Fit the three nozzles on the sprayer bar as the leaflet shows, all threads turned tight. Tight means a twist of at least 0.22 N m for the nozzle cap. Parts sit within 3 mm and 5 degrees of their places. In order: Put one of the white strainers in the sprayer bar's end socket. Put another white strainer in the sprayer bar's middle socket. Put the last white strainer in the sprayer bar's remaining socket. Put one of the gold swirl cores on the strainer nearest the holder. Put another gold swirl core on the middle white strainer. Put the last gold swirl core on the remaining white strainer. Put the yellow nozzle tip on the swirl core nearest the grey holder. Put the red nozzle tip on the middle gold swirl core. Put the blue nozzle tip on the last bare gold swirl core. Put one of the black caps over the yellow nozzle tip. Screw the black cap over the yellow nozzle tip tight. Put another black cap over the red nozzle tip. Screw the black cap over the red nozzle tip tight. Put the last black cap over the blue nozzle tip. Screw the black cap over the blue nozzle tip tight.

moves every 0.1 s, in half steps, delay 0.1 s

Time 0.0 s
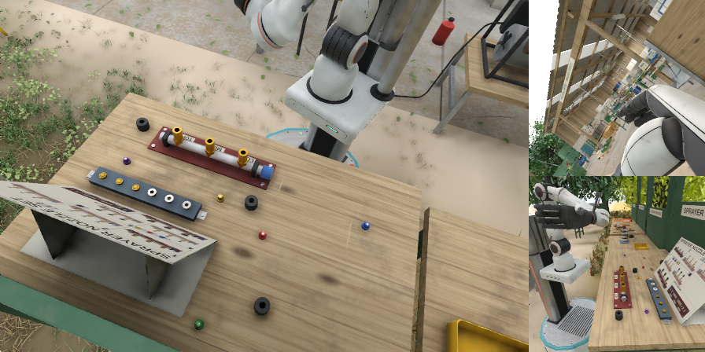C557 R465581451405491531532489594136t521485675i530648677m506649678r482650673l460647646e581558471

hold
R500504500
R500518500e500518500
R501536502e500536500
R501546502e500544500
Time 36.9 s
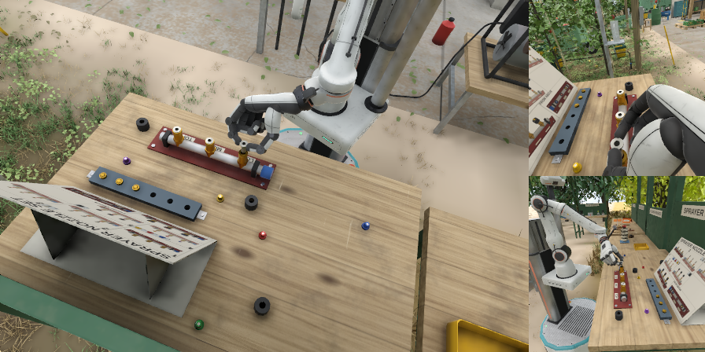C557 R500668377461573445419500558006t524545654i525583657m509562594r486559584l469558576e583573481

R500506500
R500506500
hold
R499504503
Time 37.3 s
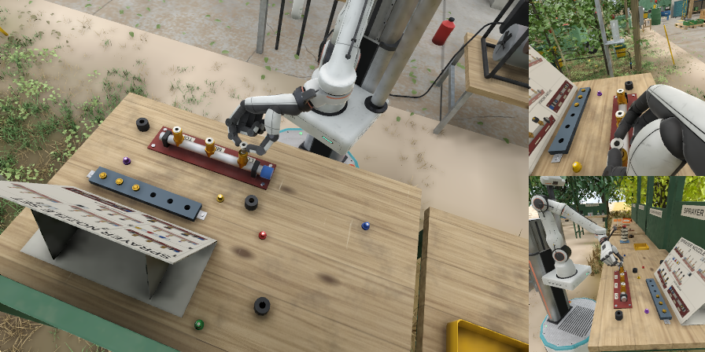C557 R500670376461573445419500558006t524545654i525583657m509563594r486559584l469558576e583573481

R499504503
hold
R500502500
R500506500
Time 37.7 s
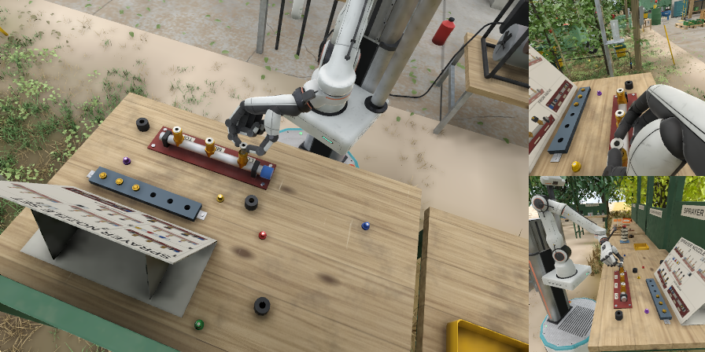C557 R500670376461573445419500558006t524545654i525583657m509562594r486559584l469558576e583573480

R500508500
R501508502
R501508502
R499510503
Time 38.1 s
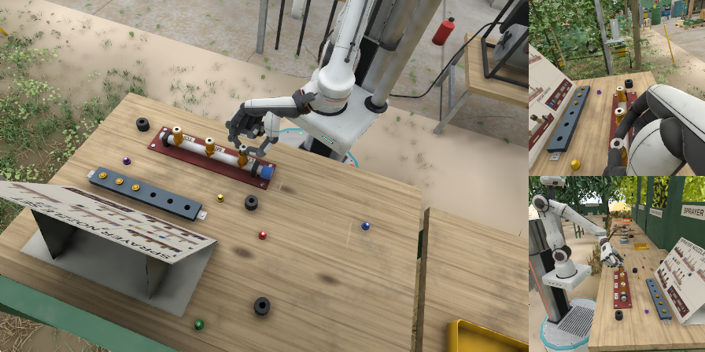C557 R500672376461573445419500558006t524545654i525583657m509563594r486559584l469558576e582573479

R498510501
R500508500
R501506502
R501506502
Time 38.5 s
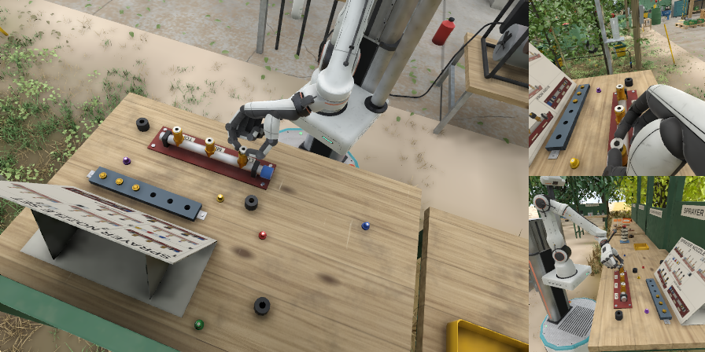C557 R500674376461573445419500558006t524545654i525583657m509563594r486559584l469558576e582573478

hold
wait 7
Ri500498499
Rt500501500i500499500
Rt500499500i500501500
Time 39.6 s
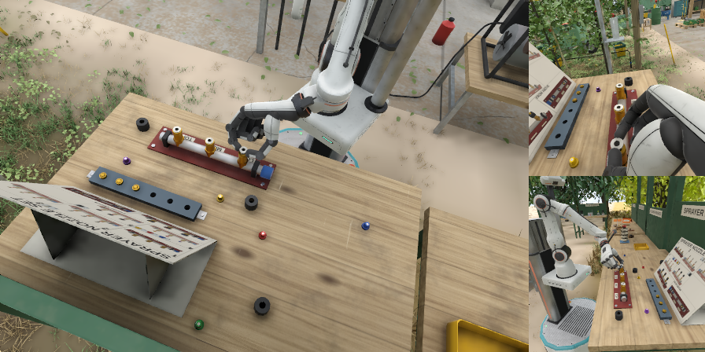C557 R500675376461573445419500558006t524545654i525583657m509562594r486559584l469558576e582573477

Rt500498500i500502500
Rt500498500i500502500
Rt500497500i499503500
Rt500494500i499508500m500500502r500499502l500499502
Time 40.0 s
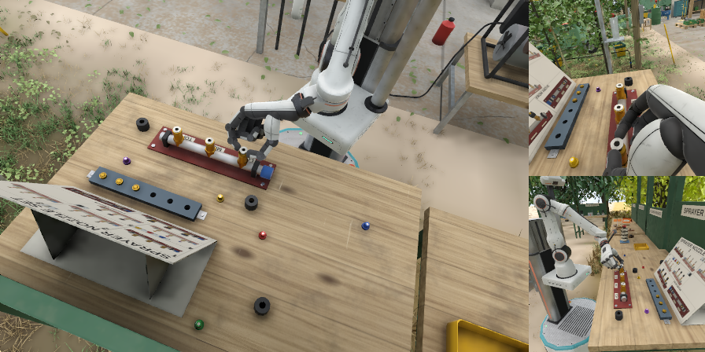C557 R500675376461573445419500558010t524543655i525585657m509563594r486559584l469558576e582573477

Ri499509500m500499506r500497504
Rt500498500m500499508r500497505l500499502
Rm499500507r500498504l501500502
Rm499500504r500500503l501500502
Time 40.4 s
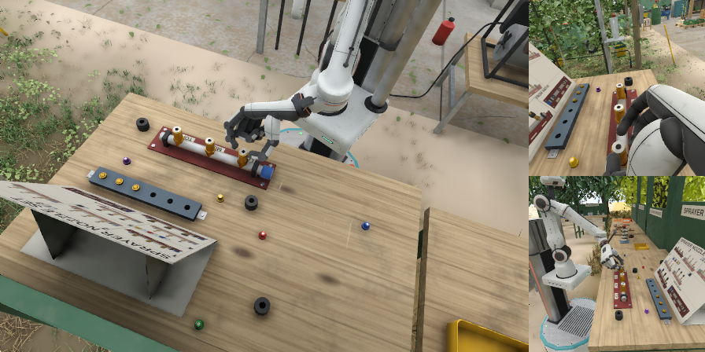C557 R500675376461573445419500558018t524538655i524594657m509561602r486556588l469557578e582573477

Rm500500503r500500503l501500502
Rr500500503l500500502
Rl500500502
Rr500501502l500500502
hold
Rl501499501
Rl501499501
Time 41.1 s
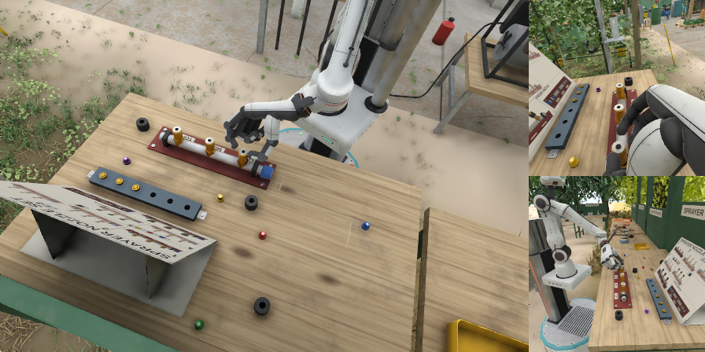C557 R500675376461573445419500558018t524539655i524595657m509561605r486557594l470556583e582573477

Rl501499501
R498500501l501499501
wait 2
R499498503500498500500i500499499
R501490504502496499500t500505500i500495499
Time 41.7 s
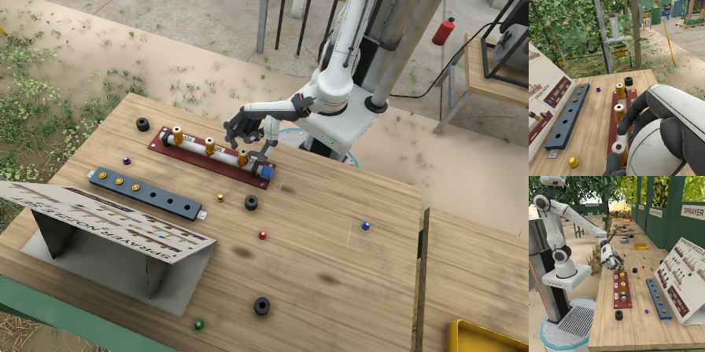C557 R500675376461573445419500558018t524539655i524595657m509561605r486557594l470555584e581573477

R497480503504494499500
R478476499509486495500
R453478492516476491500t500500499m500500499r500500499l500500499
R428486486522468489500t500498500i500499500m500501500r500501500l500500501
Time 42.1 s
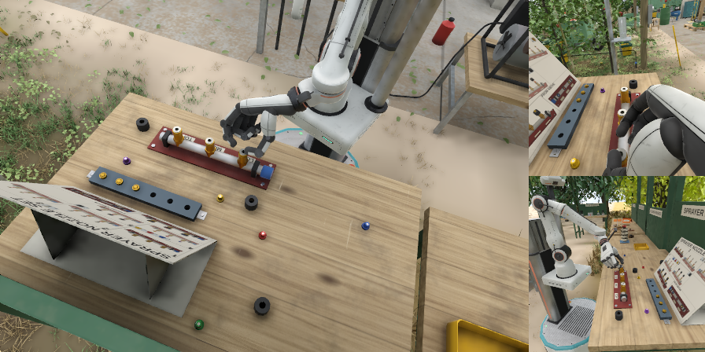C557 R497672376467577446414500551011t524543654i525591656m509561605r486557594l470555584e583573480

R413492478523464488500r500501500l500500501
R410498477524464490500t501501500i501496499m500500497r500501497l500501498
R412500476523466494500t500501500i500499500m499500500r500499500l501500500
R415502478522466497500t500501500r500499501
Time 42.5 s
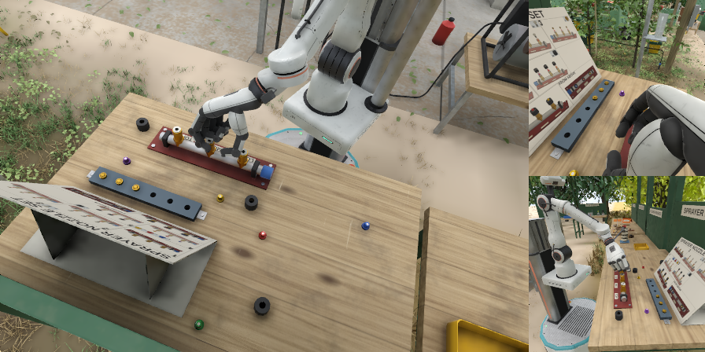C557 R481671372489588454404501527011t524542654i525588656m509562603r486558592l470556583e581573472

R417502477523466499500t500501501m500500502l500500501
R418504477523468501500t500501500
R413508472526466502500t500501500
R406510470528462503500
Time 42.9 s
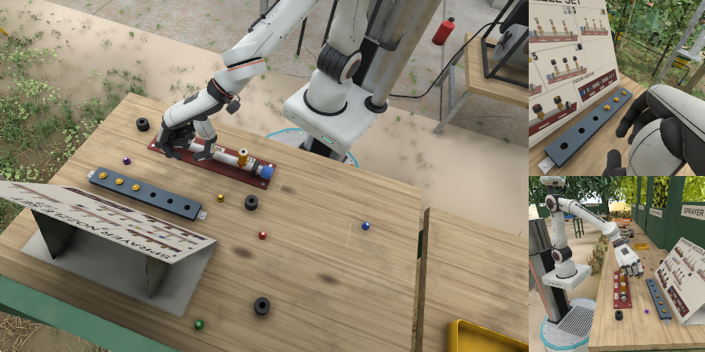C557 R464673367501595470400501501011t524543655i525589656m509562605r486557594l469556584e568574459

R399514468527460506500
R396518467525462506500
R408520471521466508500
R420522474520470510500
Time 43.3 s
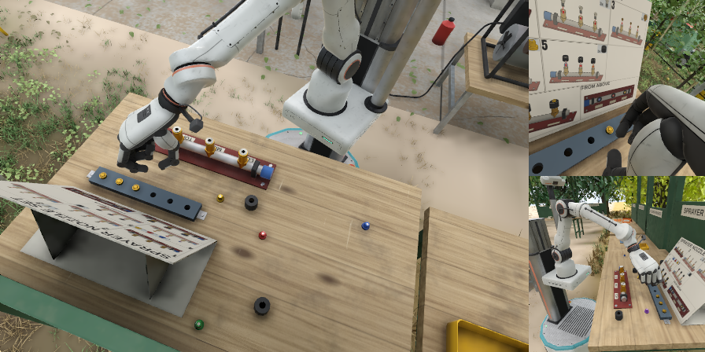C557 R442677360505600491404502472011t524544655i525589656m509562605r486557594l469556584e549581445

R446524482513480508500
R472526490506490506500
R491520499
R500508500
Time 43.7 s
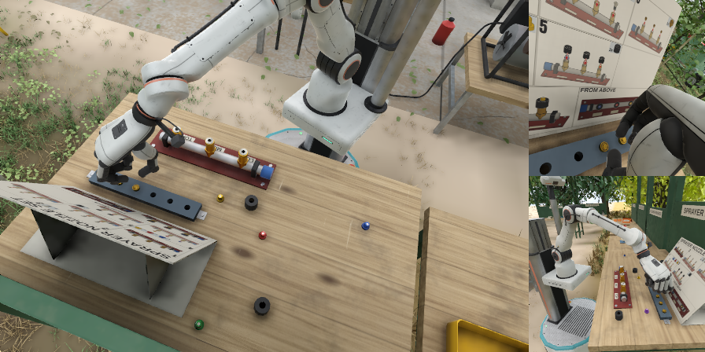C557 R432682357502600501408502460011t524544655i525589656m509562605r486557594l469556584e538589438

hold
hold
hold
hold
R502498499
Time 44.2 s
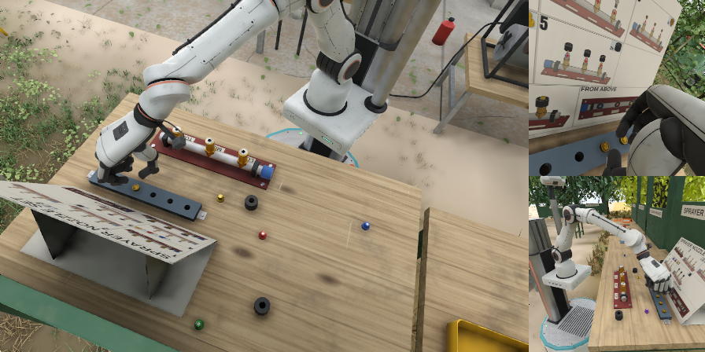C557 R432683357501600500408501460011t524544655i525589656m509562605r486557594l469556584e538589438

hold
R503498501
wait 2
R499508498
R496518495
R494524494
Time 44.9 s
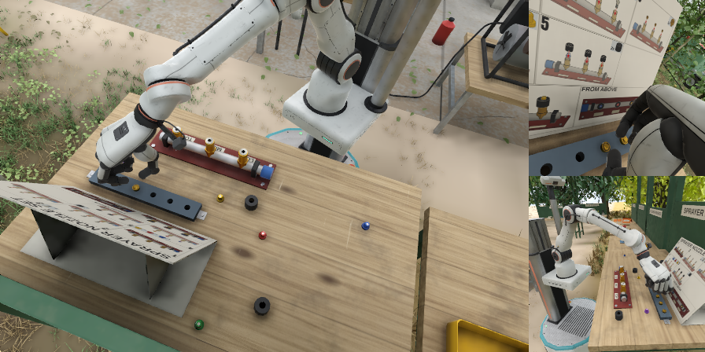C557 R432683357501600500408501460011t524544655i525589656m509562605r486557594l469556584e538589437

R492524494
R495522497
R500520500
R503512501
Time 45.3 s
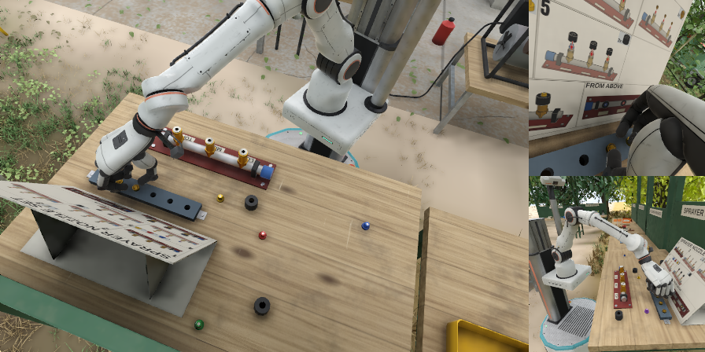C557 R430689356501600501408501460011t524544655i525589656m509562605r486557594l469556584e535592435

R503508501
hold
hold
hold
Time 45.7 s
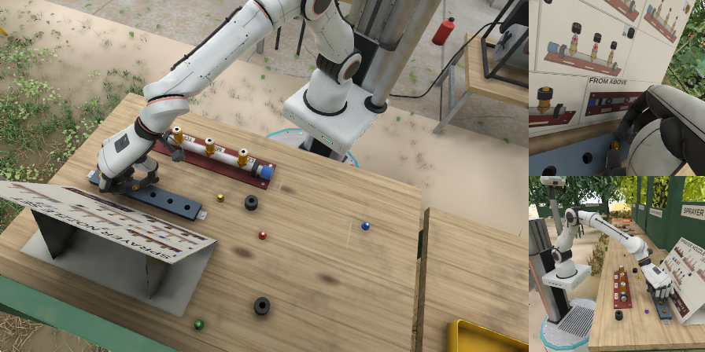C557 R430692356501600500408501460011t524544655i525589656m509562605r486557594l469556584e535592435

Rt500505500i501495500
hold
Ri500495500
Rt500502500i500495500
Rt500502500i500495500
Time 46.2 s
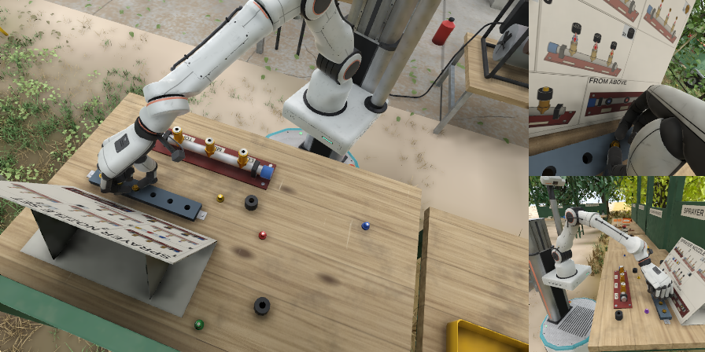C557 R430692356501600500408501460004t524548655i526585656m509562605r486557594l469556584e535592435

Rt500499500i501495500
Rt500498500i501495500
Rt500502499i500498499m500500499r500500499
Rm500500496r500501496l501500497
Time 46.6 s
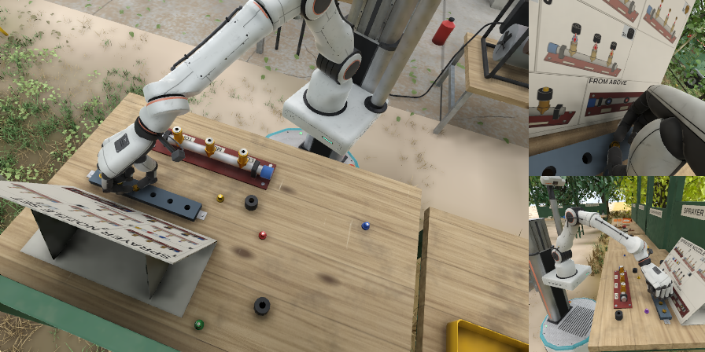C557 R430692355501600500408501460002t524547655i526580657m509562605r486557594l469556584e535592435

Rt501506499i500499499m500500495r500500496
Rm500500496r500500496l501501496
Rt501504499m500500496r500501497l500501497
Ri500497498r500501497
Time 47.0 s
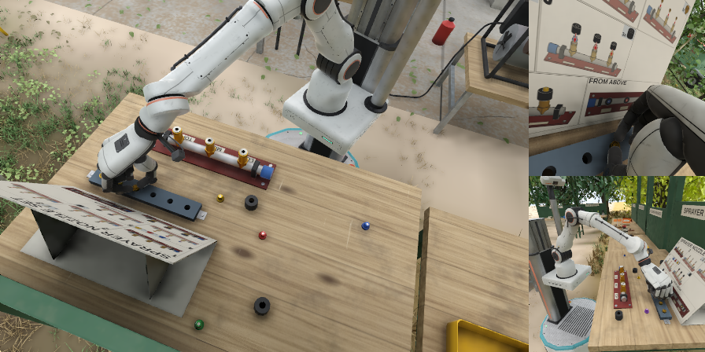C557 R430692356501600500408501460001t524549655i526581657m509562600r486557590l470556581e535592435

R501498502
R501496502
R501494502
R500490500
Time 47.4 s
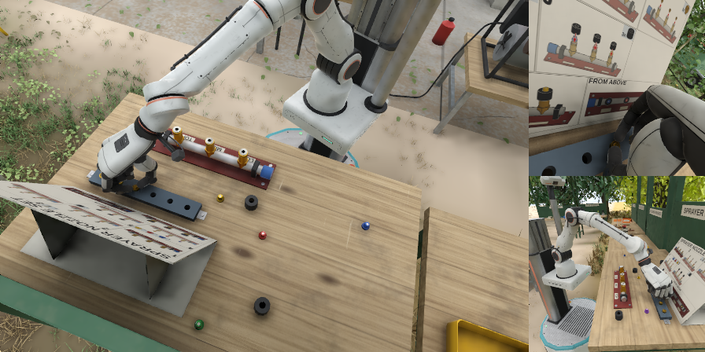C557 R430692356501600500408501460001t525549655i526581657m509562597r486558587l470557579e535592435

R502488499
R503484501
R504480505
R506474513
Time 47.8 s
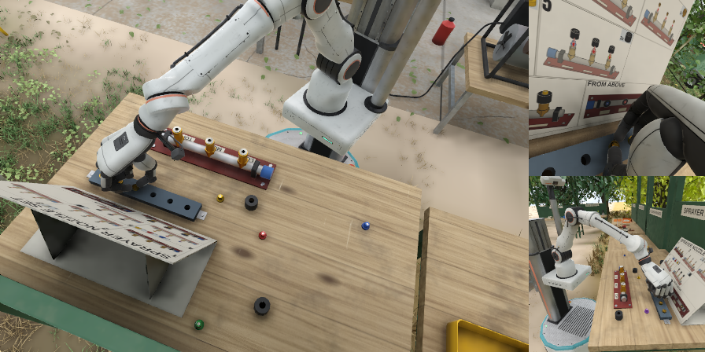C557 R430690355501600500408501460001t525549655i526581657m509562597r486558587l470557579e535592435

R513474521
R519470532500502500500
R526466540
R531466549
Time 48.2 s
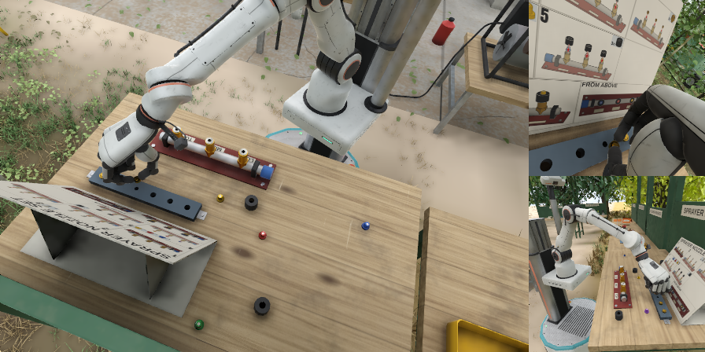C557 R433684359500600500408500461001t525549655i526581657m509562597r486558587l470557579e539588439

R536464558500502500500
R539462565
R542460570501502497500
R545462572
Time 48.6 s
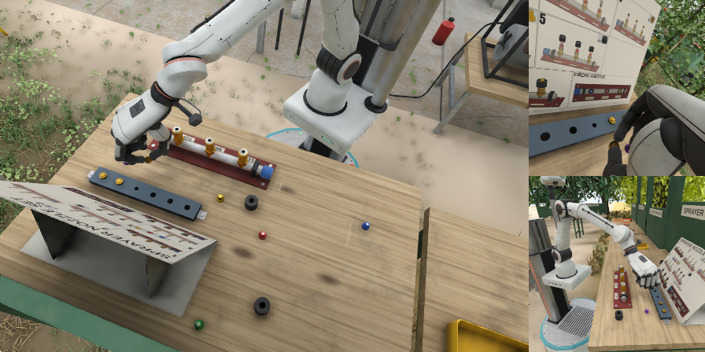C557 R440676371499600499408499462001t525549655i526581657m509562597r486558587l470557579e549581448

R544466568501502497500
R540472563501502497500
R533478556501502497500
R529484549501502497500
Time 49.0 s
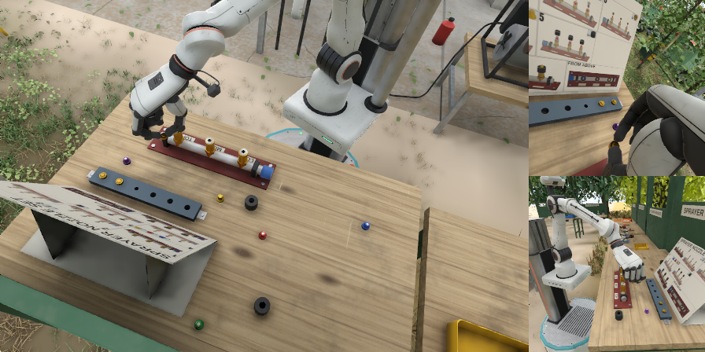C557 R448669386500600499407499463001t525549655i526581657m509562597r486558587l470557579e561575458

R525494538
R517506526
R509512516502502499500
R504514507
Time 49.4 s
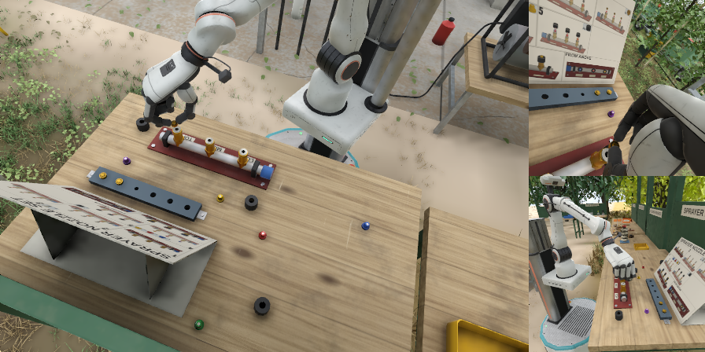C557 R454668394500600499407500464001t525549655i526581657m509562597r486558587l470557579e568573463

R501510502
hold
hold
hold
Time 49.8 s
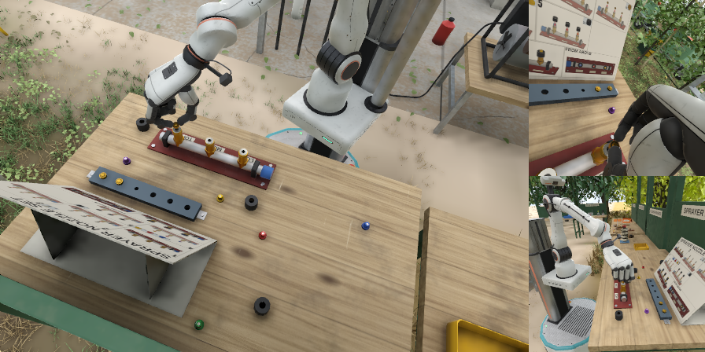C557 R454670395500600500406500465001t525549655i526581657m509562597r486558587l470557579e568574463

R502500499
R502502499
R503504501
R503504501
R503504501
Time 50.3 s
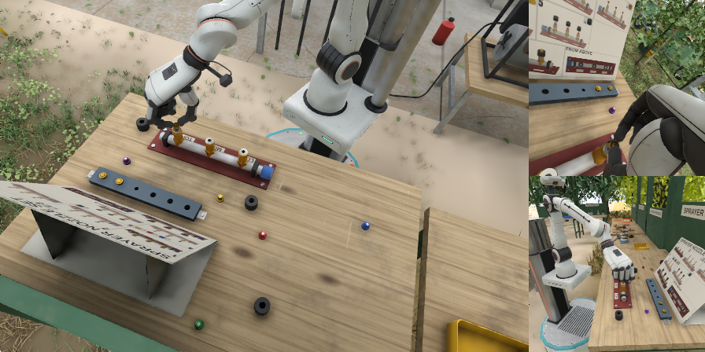C557 R454671395500600500406500465001t525549655i526581657m509562597r486558587l470557579e568574463

hold
R500502500
R500502500
R501504502
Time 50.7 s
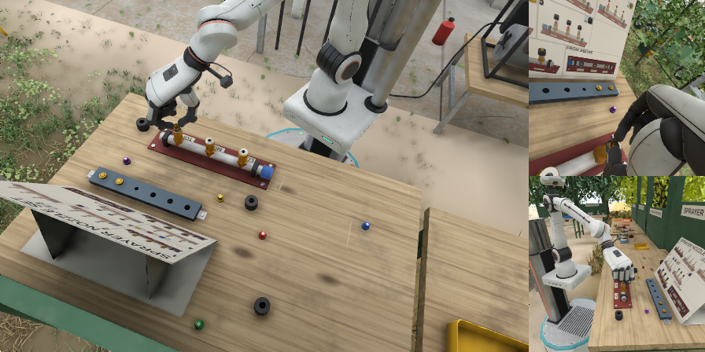C557 R454672395500600500406500465001t525549655i526581657m509562597r486558587l470557579e567574463

R503504501
R503504501
R501504502
hold
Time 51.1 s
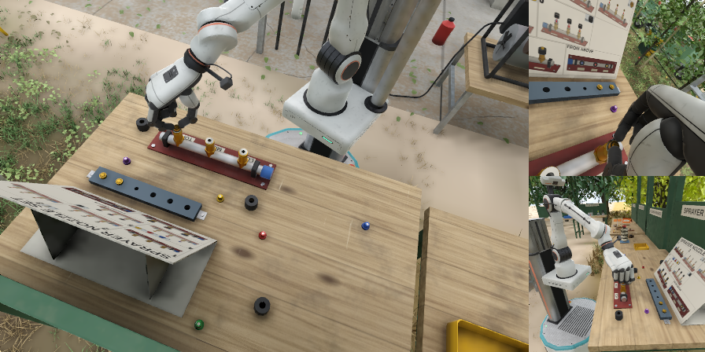C557 R454673395500600500406500465001t525549655i526581657m509562597r486558587l470557579e567574463

R500502500
hold
hold
hold
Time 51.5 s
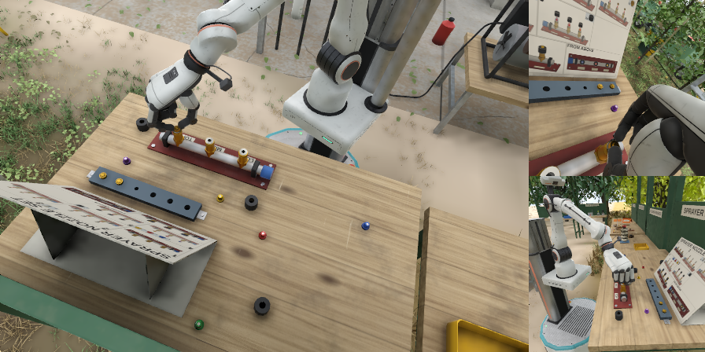C557 R454674395500600500406500465001t525549655i526581657m509562597r486558587l470557579e567574462

hold
Ri500498500l500500499
Rt500501500i500499500l500500499
Rt500499500i500501500l500500501
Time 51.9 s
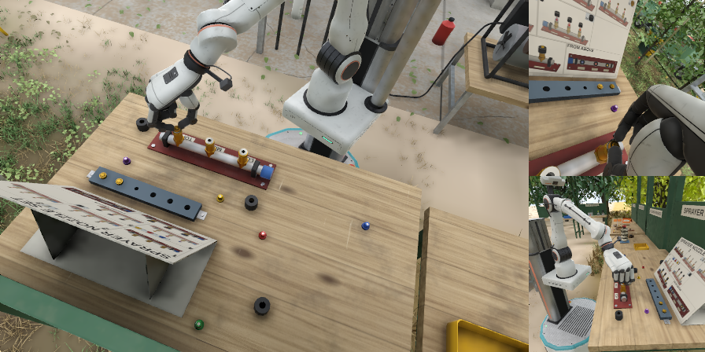C557 R454674395500600500406500465001t525549655i526581657m509562597r486558587l469557579e567574462

Rt500498500i500502499l500500501
Rt500497500i500503500
Rt500494500i499508500m500500503r500500503l501500502
Rt500496499m500499504
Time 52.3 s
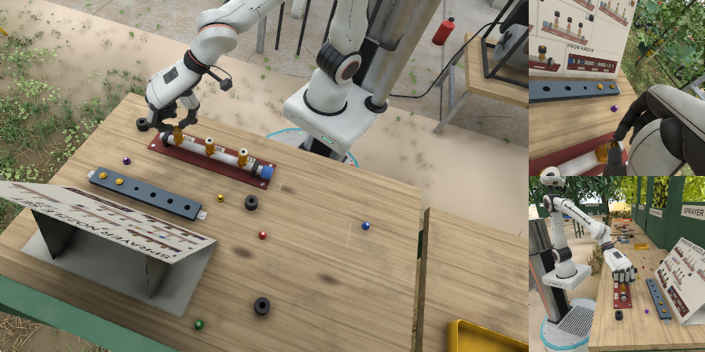C557 R454674395500600500406500465004t525547655i526583657m509562597r486558587l469557579e567574462

Rm500499505r500500503l500500502
Rm500500503r500500503l500500502
Rm500501503l500500502
Rr500500503
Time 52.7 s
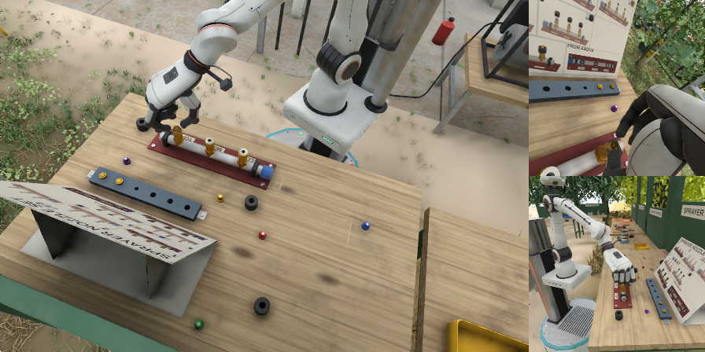C557 R454674395500600500406500465011t524543655i525589657m509561602r486558590l469557581e567574462

Rt500501500m499501502l501499501
Rl501499501
Rl501499501
Rm500500501
R501496502
R501486502
R497476497
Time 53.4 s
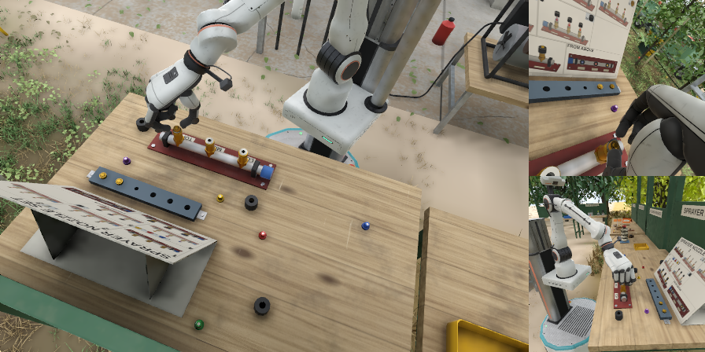C557 R454673395500600500406500465011t525544654i525590657m509562605r486558594l470556584e567574462

R484476484500498500500
R468484468
R451496453501496497500
R439506442
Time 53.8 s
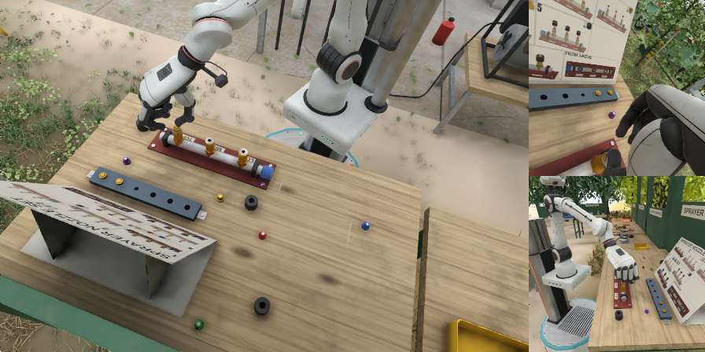C557 R450669391500600500407500464011t525544654i525590657m509562605r486558594l470556584e564574460

R429514433498498501500
R425520426499498503500
R425526426499498503500
R428526429497498503500
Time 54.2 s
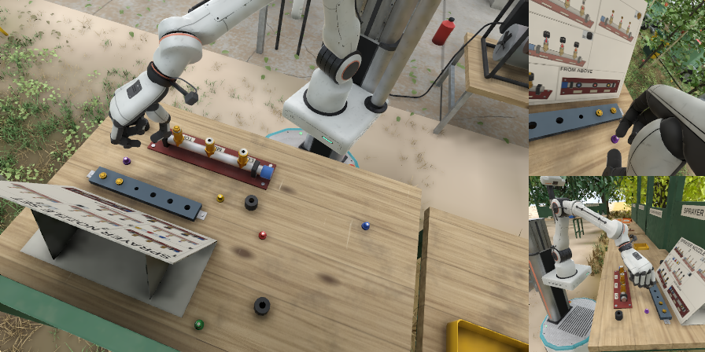C557 R436672376502600501408502462011t525544654i525590657m509562605r486558594l470556584e547581449

R436528439497498503500
R451530453
R470528472497498505500
R488524489
